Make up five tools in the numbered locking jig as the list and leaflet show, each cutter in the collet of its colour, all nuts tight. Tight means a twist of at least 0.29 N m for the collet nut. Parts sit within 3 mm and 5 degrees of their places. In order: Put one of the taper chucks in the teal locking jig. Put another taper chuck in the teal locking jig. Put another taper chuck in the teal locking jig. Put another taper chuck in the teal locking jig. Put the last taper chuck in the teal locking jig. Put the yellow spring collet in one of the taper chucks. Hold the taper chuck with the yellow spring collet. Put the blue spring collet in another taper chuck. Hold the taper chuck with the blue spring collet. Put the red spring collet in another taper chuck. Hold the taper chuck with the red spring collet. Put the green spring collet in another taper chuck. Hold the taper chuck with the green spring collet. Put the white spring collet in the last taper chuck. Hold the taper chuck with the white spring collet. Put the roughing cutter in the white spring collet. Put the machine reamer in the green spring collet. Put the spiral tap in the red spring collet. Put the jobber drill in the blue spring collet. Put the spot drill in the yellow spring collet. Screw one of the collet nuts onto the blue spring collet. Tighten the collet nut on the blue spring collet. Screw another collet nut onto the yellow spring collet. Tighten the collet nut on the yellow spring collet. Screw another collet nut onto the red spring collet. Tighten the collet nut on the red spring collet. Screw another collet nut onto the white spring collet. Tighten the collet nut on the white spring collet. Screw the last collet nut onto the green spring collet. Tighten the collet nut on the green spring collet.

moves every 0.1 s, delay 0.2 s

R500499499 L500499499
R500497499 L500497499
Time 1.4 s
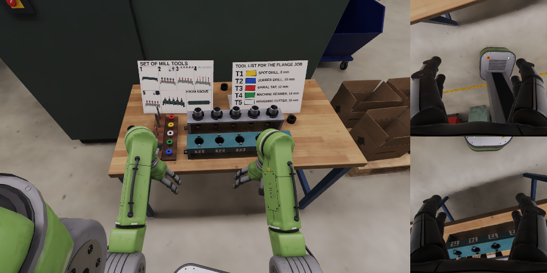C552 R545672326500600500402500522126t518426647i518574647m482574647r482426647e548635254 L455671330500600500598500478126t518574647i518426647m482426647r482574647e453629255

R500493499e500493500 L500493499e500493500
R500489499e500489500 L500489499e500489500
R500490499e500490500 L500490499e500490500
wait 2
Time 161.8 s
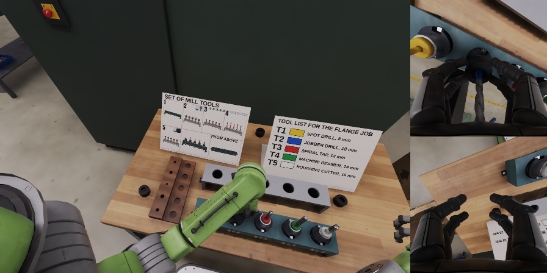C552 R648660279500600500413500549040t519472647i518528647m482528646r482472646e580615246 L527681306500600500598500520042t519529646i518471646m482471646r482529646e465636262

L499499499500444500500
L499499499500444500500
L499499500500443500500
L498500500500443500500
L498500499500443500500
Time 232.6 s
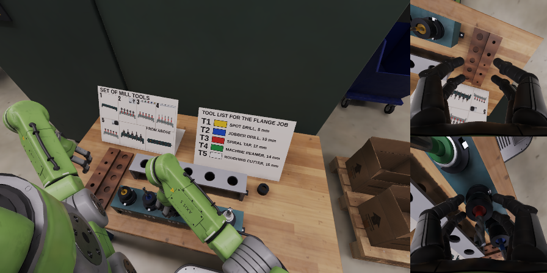C552 R471683314500600500442500419048t518468647i518532646m482532647r482467647e524627258 L383657339500600499400500493050t518533647i518467646m482467647r482533647e431610280

R501499499500443500500
R501499499500443501500
R501498499500444501500
R501499499500444500500
R501499499500443500500
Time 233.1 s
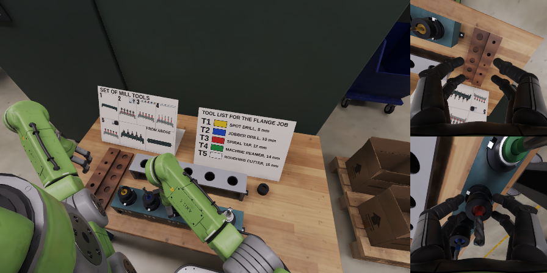C552 R470682314500600500538500407048t518468647i518532646m482532647r482467647e524624258 L383657339500600499400500493050t518533647i518467646m482467647r482533647e431610280

R500499499500443500500
R501499499500443500500
R501499498500443500500
R501499498500443501500
R501498499500443501500
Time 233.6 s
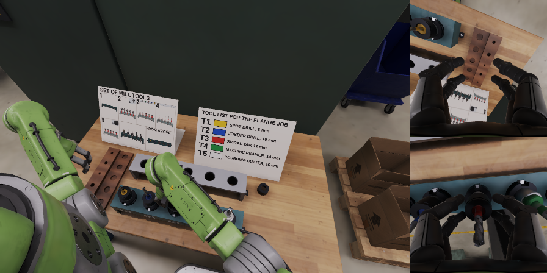C552 R471682315500600500596500472048t518468647i518532646m482532647r482467647e523621258 L383657339500600499400500493050t518533647i518467646m482467647r482533647e431610280

R501498499500444501500t500504500i500496500m500496500r500504500
R501499499500444500500t500509500i500491500m500491500r500510500
R501499499500450500500t500503499i500496499m500495499r500505499
R500499499500470500500t500510497i500485496m500485496r500515496
Rt500516495i500477492m500477492r500523492e500484500
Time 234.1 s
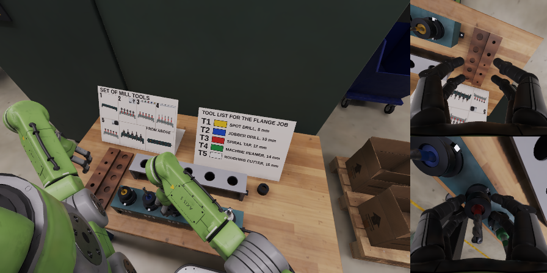C552 R471682315500600500568500573041t518472647i518529646m482529647r482471647e524618258 L383657339500600499400500493050t518533647i518467646m482467647r482533647e431610280

Rt500519494i500473490m500473490r500528489e500485500
Rm500475490
hold
Ri500476491
hold
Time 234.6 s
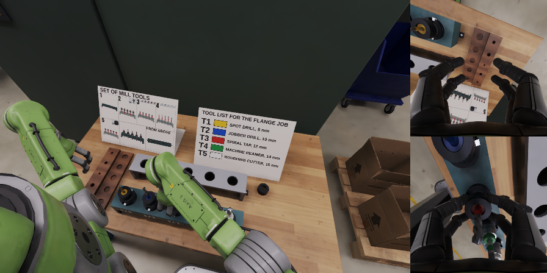C552 R470682315500600500547500588030t519477645i518522645m482522645r482476646e523614258 L383657339500600499400500493050t518533647i518467646m482467647r482533647e431610280

hold
R501498499
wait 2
R501498498501522500500
R501498498501544500500
R501498499500556500500e499504501
R501498499500557500500
R501498499500557500500
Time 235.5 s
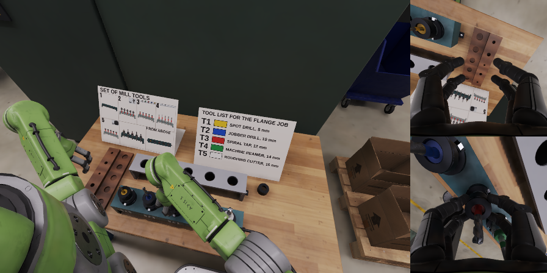C552 R471682314500600500577500564030t519477645i518522645m482522645r482476646e524615258 L384657339500600499400500493050t518533647i518467646m482467647r482533647e431610280

R501498499500557500500
R501498499500557500500
R501498499500557499500
R501498499500557499500
R501498500501557500500
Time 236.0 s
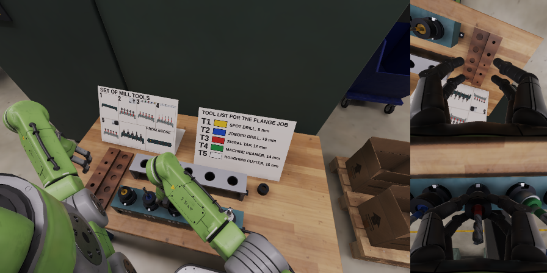C552 R471682314500600499595500469030t519477645i518522645m482522645r482476646e524619258 L384657339500600499400500493050t518533647i518467646m482467647r482533647e431610280

R501498500501556500500
R501498500500556500500
R501498500500557500500
R501498500500557500500e498503502
R501498500500557500500
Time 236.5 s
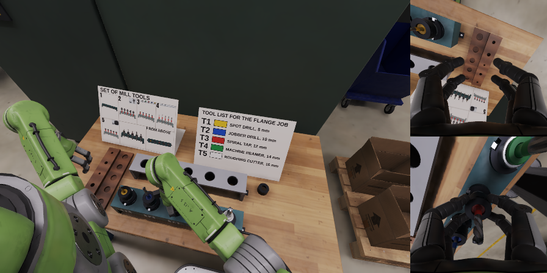C552 R471682314500600500535500406029t519477645i518522645m482522645r482477646e524623258 L384657339500600500400500493050t518533647i518467646m482467647r482533647e431610280

R502498500500557500500
R502498500500557500500i501475490m501475490r501525490
R502498499500557500500
R501498499500557500500
R501498499500557500500
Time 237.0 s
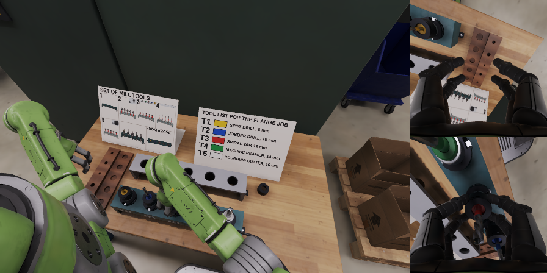C552 R471682314500600500432500427029t519477645i518522645m482522645r482477646e524626258 L384657339500600499400500493050t518533647i518467646m482467647r482533647e431611280

R502498499500556500500
R501498499500556500500
R501498499500557500500
R502498499500557500500t499512496i501481493m501481493r501519493
R502498499500557500500t500504499i500493498m500493498r500507498
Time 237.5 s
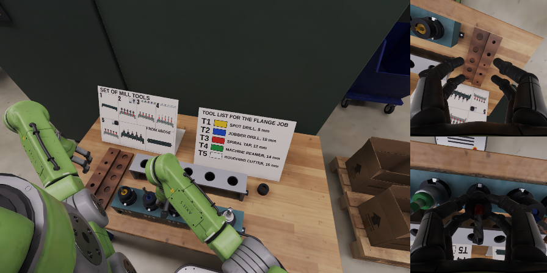C552 R471682314500600500402500518029t519477645i518522645m482522645r482477646e524629258 L384657339500600499400500493050t518533647i518467646m482467647r482533647e431610280

R501498499500553500500t500499500i500501500m500501500r500499500
R501499499500535500500t500499500i500501500m500501500r500499500
Rt500499500i500502500m500502500r500499500
Rt500498500i500502500m500502500r500499500
R501499499500500500500t500495500i500505500m500506500r500495500
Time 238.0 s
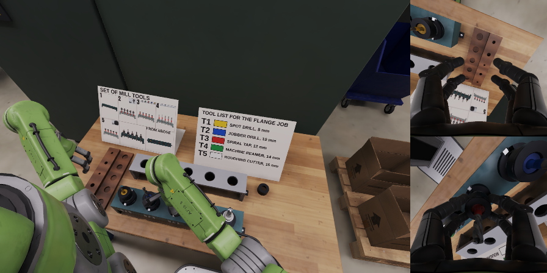C552 R471682314500600500445500583034t519475646i518525646m482524646r482474646e523632259 L384657339500600499400500493050t518533647i518467646m482467647r482533647e431611280

Rt499493500i500507500m500507500r500494500
R501499499500486500500t499495500r500494500
R501499498500464500500i500503501m500503501r500497501
R501500498500449500500
R501500498500444500500
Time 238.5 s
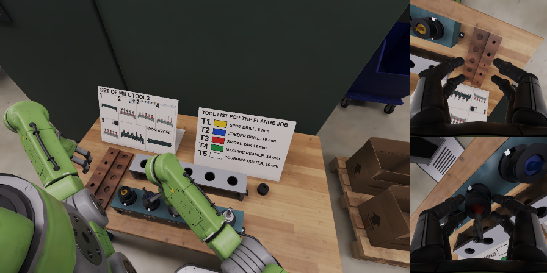C552 R471682315500600500435500576048t519468646i518532646m482531646r482468646e523632259 L383657339500600499400500493050t518533647i518467646m482467647r482533647e431611280

R501499499500444500500
R500499499500443500500
R501500499500443500500t500500501
R501500498500443500500
R501499499500443500500
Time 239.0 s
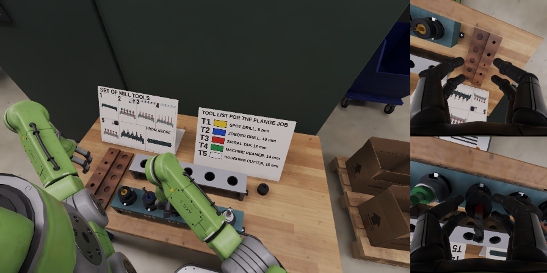C552 R470682314500600500401500487049t519468646i518532647m482532647r482468647e523630259 L383657339500600499400500493050t518533647i518467646m482467647r482533647e431611280

R500499499500444500500
R501499499500444500500
R501499498500444501500
R501499499500443501500
R501500499500443500500
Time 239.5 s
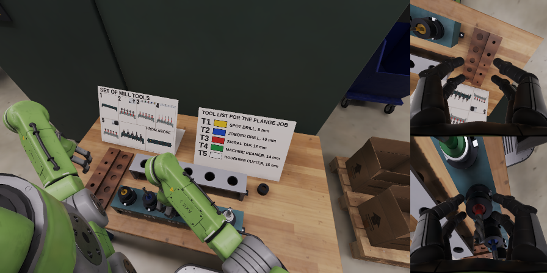C552 R470682314500600500457500410049t519468647i518532647m482532647r482468647e523627259 L383657339500600499400500493050t518533647i518467646m482467647r482533647e431610280

R501499499500443500500
R501499499500443500500
R501499499500444500500
R501500498500444500500
R501499498500444501500
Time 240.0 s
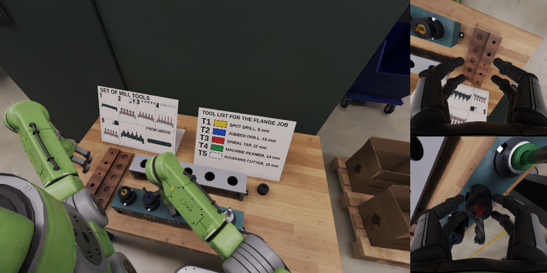C552 R471682315500600499554499416049t519468647i518532647m482532647r482468647e523624259 L383657339500600499400500493050t518533647i518467646m482467647r482533647e431610280

R501499498500443501500
R500499499500443501500
R501500499500443500500
R501499499500444500500
R501499499500444501500t500501500i500499500r500501500
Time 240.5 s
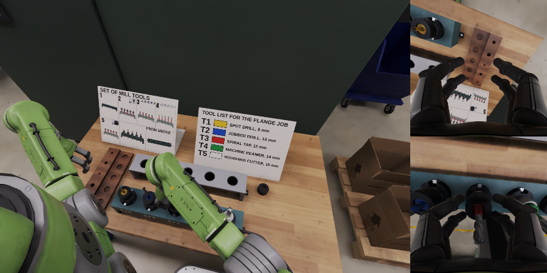C552 R470682314500600499600500500049t519468647i518532647m482532647r482468647e524621258 L383657339500600499400500493050t518533647i518467646m482467647r482533647e431611280

R500499499500443501500t500507500i500493500m500494500r500507500
R501499499500443500500t500511500i500489500m500489500r500511500
R501499499500457500500t500506498i500491498m500491498r500509498
R501499499500479501500t500501500i500498500m500499500r500502500
Rt500505499i500494499m500495499r500507498
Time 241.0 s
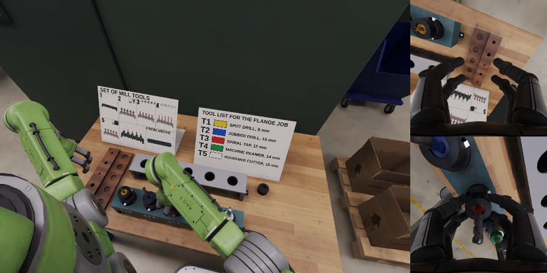C552 R470682314501600499555500584034t519475647i518525647m482525647r482474647e523617258 L383657339500600499400500493050t518533647i518467646m482467647r482533647e431610280

Rt500514496i500483495m500484495r500519494
Rt500521493i500472489m500473490r500529489
R501499499501514500500t500521492i500471488m500472489r500531488
R501499499501535499500t499519493i500473489m500475490r500528489
R501499499500551499500t499517493i500475490m500477491r500525490
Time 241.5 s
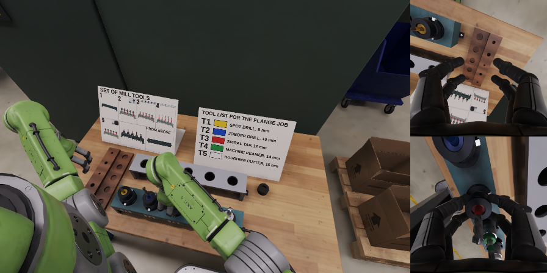C552 R471682314500600499548501588030t519478646i518523646m482523646r482476646e524617258 L384657339500600499400500493050t518533647i518467646m482467647r482533647e431610280

R501499499500556500500t499516494i500477491m500479492r500523491
R501499499500557500500t499515495i500478492m500480493r500522492
R501499499501557500500t499514495i500479492
R501499499500557500500m500481493r500521492
R501499499500557500500i500480493r500521493
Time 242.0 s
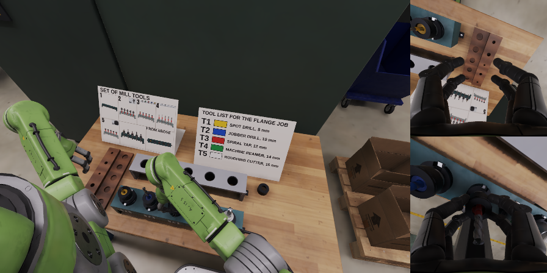C552 R471682314500600499599500517030t519478646i518524646m482523646r482476646e524620258 L384657339500600499400500493050t518533647i518467646m482467647r482533647e431610280

R501499499500557499500
R501499499500556499500m500481494
R501499499500557500500
R501499499500557500500
R501499499500557499500
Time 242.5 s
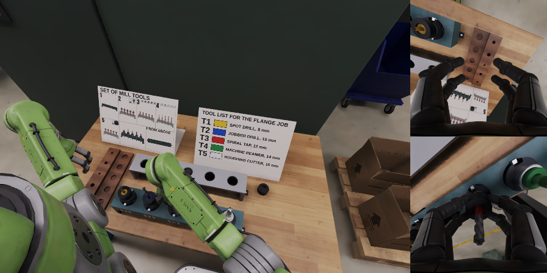C552 R471682314500600499567500426030t519478646i518524646m482523646r482476646e524624258 L384657339500600499400500493050t518533647i518467646m482467647r482533647e431610280

R501499499500556499500
R501499499500556500500
R501499499500557500500t500513495r500520493
R501499499500557500500
R501499499500557499500
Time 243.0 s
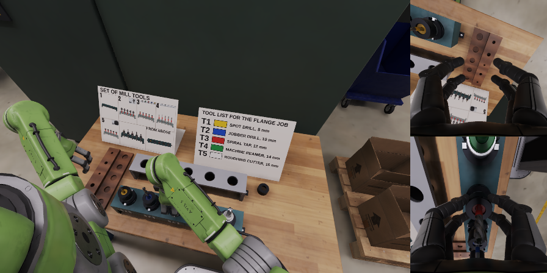C552 R471682314500600500474500403030t519478646i518524646m482523646r482476646e524628258 L384657339500600499400500493050t518533647i518467646m482467647r482533647e431611280

R501499499500557499500
R501499499500556500500
R501499499500557500500
R501499499500557500500
R501499499500557500500
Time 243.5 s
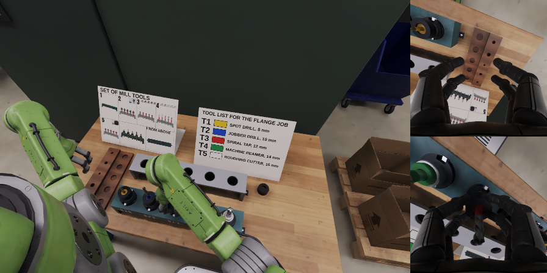C552 R471682314500600500405500470030t519478646i518524647m482523646r482476646e523631259 L384657339500600499400500493050t518533647i518467646m482467647r482533647e431611280

R501499499500556500500t499513496
R501499500500557500500t500506498i500490497m500491497r500510497
R501499500500557500500t500499500i500500501m500500501r500501500
R501499499500543500500i500501500m500501500r500499500
R501500499500521500500t500499500i500502500m500502500r500499500
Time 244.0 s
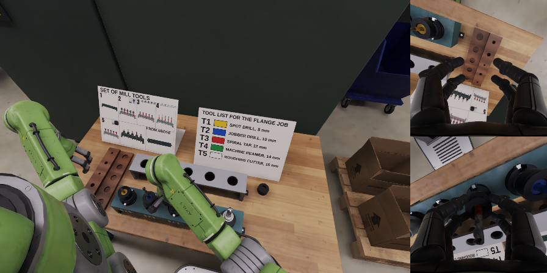C552 R471682314500600500424500565031t519477646i518524647m482523646r482476647e523633259 L384657339500600500400500493050t518533647i518467646m482467647r482533647e431611280

Rt500499500i500502500m500502500r500498500
Rt500498500i500503500m500503500r500497500
Rt499493500i500506500m500506500r500493500
Rt499492500r500495500
Rt499496500m500504500
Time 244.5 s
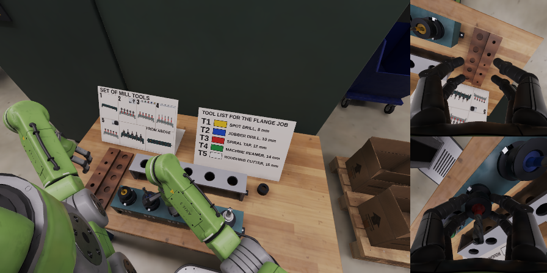C552 R471682314500600500445500584039t519473647i518528647m482527647r482473647e523634259 L383657339500600499400500493050t518533647i518467646m482467647r482533647e431611280

hold
hold
R501500498500478500500
R501500499500455500500
R501499499500444500500
R501499499500443500500
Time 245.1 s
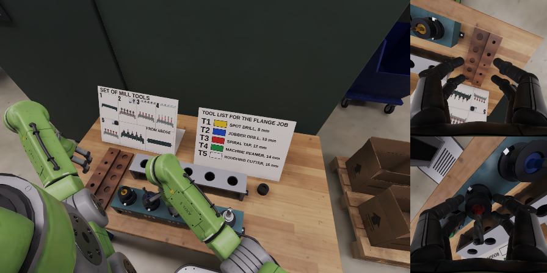C552 R471683314500600500437500578049t518468647i518532647m482531647r482468647e523634259 L383657339500600499400500493050t518533647i518467646m482467647r482533647e431610280

R500499499500443500500
R500499499500443500500
R501499499500444500500
R501500498500444501500
R501499498500443501500
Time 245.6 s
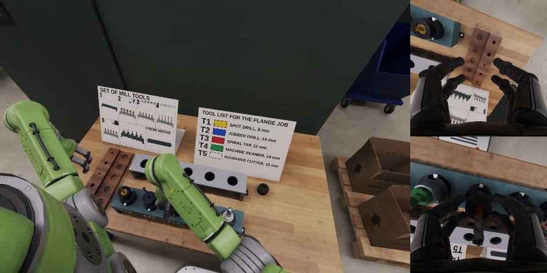C552 R470682315500600500401500489049t518468647i518532647m482532647r482468647e523632259 L383657339500600499400500493050t518533647i518467646m482467647r482533647e431610280

R501499499500443500500
R501499499500443500500
R501500499500444500500
R501500499500444500500
R500499499500443500500
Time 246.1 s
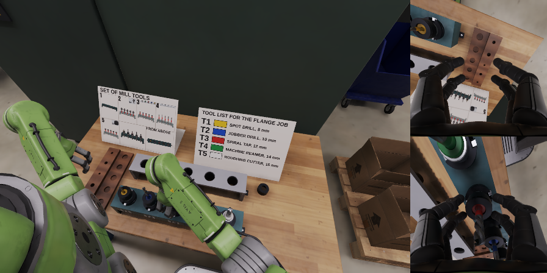C552 R470682314500600499456500410049t518468647i518532647m482532647r482468647e523630259 L383657339500600499400500493050t518533647i518467646m482467647r482533647e431611280

R500499499500443501500
R501499498500443501500
R502499498500444501500
R501499499501444500500
R501499499501444500500
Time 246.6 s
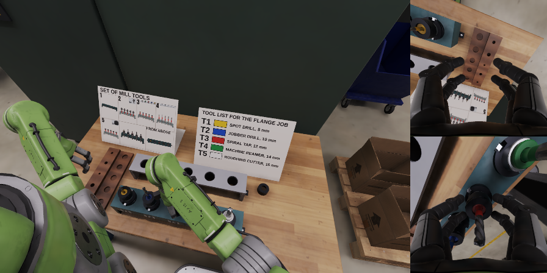C552 R471683314500600499552499415049t518468647i518532647m482532647r482468647e523627259 L383657339500600499400500493050t518533647i518467646m482467647r482533647e431610280

R500499499500443500500
R501499499500443500500
R501500499500443501500
R501500499500443501500
R501499499500444500500t500503500i500496500m500497500r500503500
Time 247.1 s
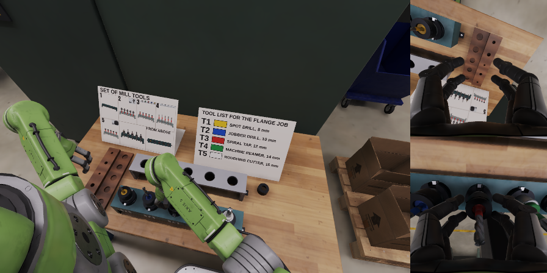C552 R470682314501600500600499498049t518468647i518532647m482532647r482468647e523624258 L383657339500600499400500493050t518533647i518467646m482467647r482533647e431611280

R501499499500444500500t500509500i500491500m500491500r500509500
R501499498500447500500t500502499i500496499m500497499r500503499
R501499499500465500500t500509498i500487497m500487497r500513497
Rt500501500i500496500m500496500r500504500
Rt500499500i500500501m500501500r500500501
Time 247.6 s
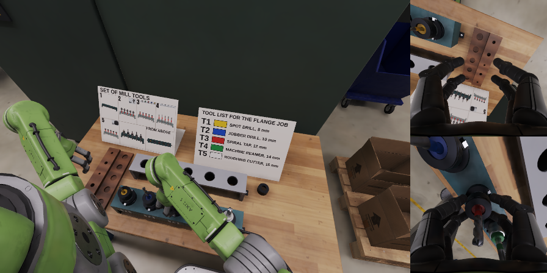C552 R471683314500600500557500582037t518473647i518526647m482526647r482474647e524621258 L383657339500600499400500493050t518533647i518467646m482467647r482533647e431611280

Rt500506498i500489497m500490497r500511497
R501500498500504500500t500515495i500478491m500479492r500523491
R500500498500523500500t500520493i500471487m500472489r500530487
R500499499500544500500i500473488r500528488
R500499499500556500500
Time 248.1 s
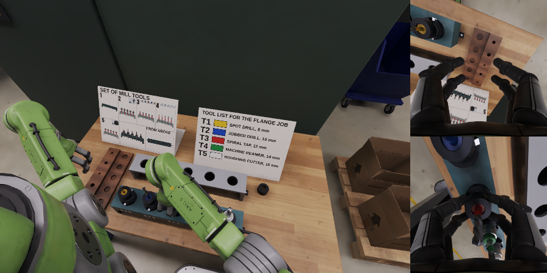C552 R471683314500600500548500588032t518475646i518523646m482523645r482476646e524620258 L383657339500600499400500493050t518533647i518467646m482467647r482533647e431611280

R500499499501558500500r500527489
R500499499501559500500i500473489
R500499499501559500500
R500499499500559500500
R501499499500558500500
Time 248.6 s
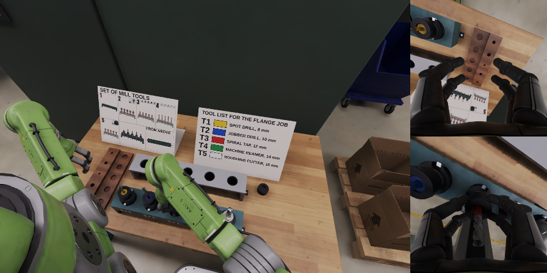C552 R470683314500600500599500516031t519476645i518523646m482522645r482477646e523624258 L383657339500600500400500493050t518533647i518467646m482467647r482533647e431611280

R501499499500559500500
R501499500500559500500
R501499500500559500500
R501499500500558499500
R501499499500558499500
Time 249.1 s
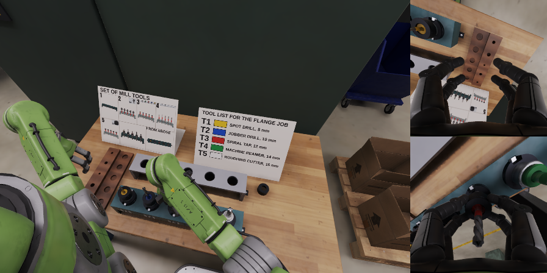C552 R471683314500600499564500423031t519476645i518523646m482522645r482477646e524628258 L383657339500600499400500493050t518533647i518467646m482467647r482533647e431610280

R501499499500559499500
R501499499500559500500
R501499499500559500500
R501499499500558500500
R501499499500558499500
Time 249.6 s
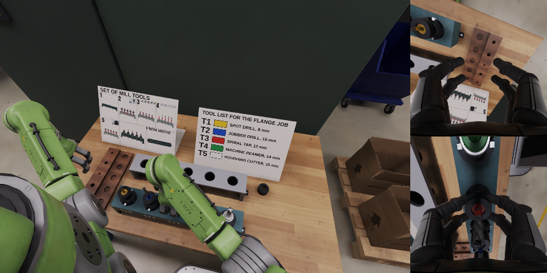C552 R471683314500600500466500406031t519476645i518523646m482522645r482477646e523631259 L384657339500600499400500493050t518533647i518467646m482467647r482533647e431610280

R501499499500558499500
R501499499500559500500
R501499499500559500500
R502499499500559500500
R501499499500558500500
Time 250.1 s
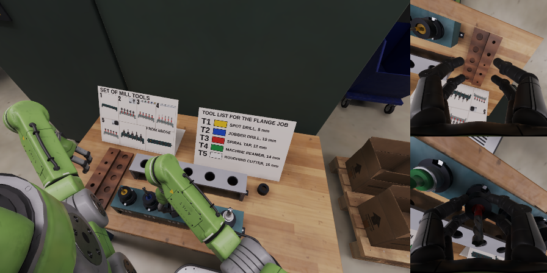C552 R470683314500600500402500480031t519476645i518523646m482522645r482477646e523633259 L384657339500600499400500493050t518533647i518467646m482467647r482533647e431610280

R501499499500557500500
R501499498500550500500
R501499498500540500500
R501499498500524500500
R501499499500511500500
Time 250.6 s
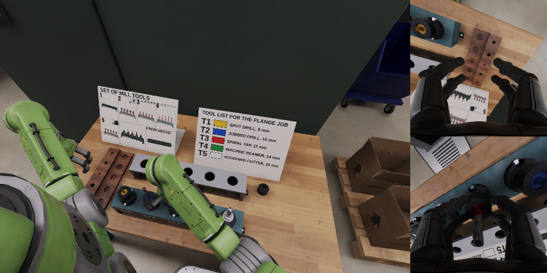C552 R471683315500600500429500570031t518475646i518522646m482523645r482478646e523635259 L384657339500600499400500493050t518533647i518467646m482467647r482533647e431610280

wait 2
Rt500513496i500480493m500480493r500520493
Rt500504499i500493498m500493498r500507498
Rt500499500i500501500m500501500r500499500
Rt500499500i500501500m500501500r500499500
Rt500499500i500501500m500501500r500499500
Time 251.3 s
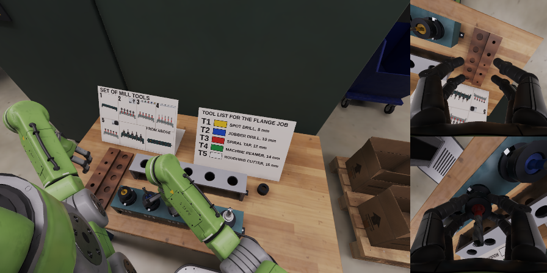C552 R470683314500600500443500582030t519476646i518522646m482522646r482478646e523635259 L383657339500600499400500493050t518533647i518467646m482467647r482533647e431611280

Rt500498500i500501500m500502500r500499500
Rt500494500i500506500m500506500r500494500
Rt499492500i500509500m500509500r500491500
Rt499495500i500509500r500491500
R501498499i500504500m500504500r500496500
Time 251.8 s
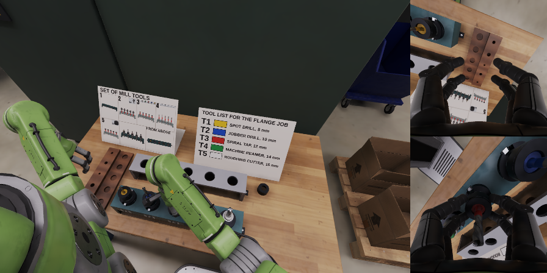C552 R470683314500600500445500583039t519472646i518526646m482526646r482474646e523636259 L383657339500600499400500493050t518533647i518467646m482467647r482533647e431611280

R503490500501497500500t500497501i500504501m500504501r500496501
R506481503501493500500
R516478511500489500500i500502500
R527482520500486500500m500501500
R536491529500485500500
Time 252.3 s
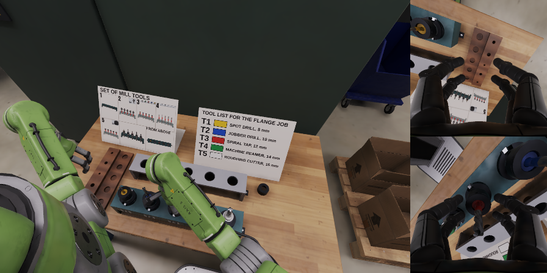C552 R472679315500600501442499581055t518465647i518535647m482535647r482465647e523635260 L384657339500600499400500493050t518533647i518467646m482467647r482533647e431610280

R542500534500485499500
R546507534500485499500
R547510532500485499500
R549511527500485500500
R552511522501485500500
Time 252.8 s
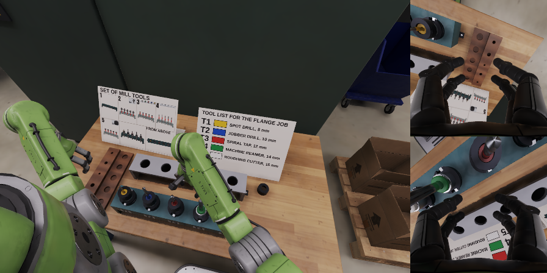C552 R489676330500600500423500564056t518464647i518536646m482536647r482464647e528632265 L383657339500600499400500493050t518533647i518467646m482467647r482533647e431610280

R555512516501485500500
R556512512501485499500
R557511508500485499500
R557511505500484499500
R557511501500484500500
